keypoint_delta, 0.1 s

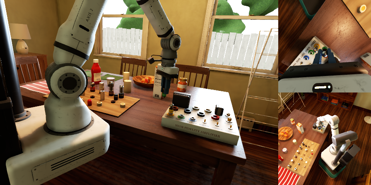R 138 239 750, -1 100 1, -41 -1 91, 19. Base. Camera 400, 2 32 95, 100 -6 0

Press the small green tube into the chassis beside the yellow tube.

R546502471494500515510501481 B500500500
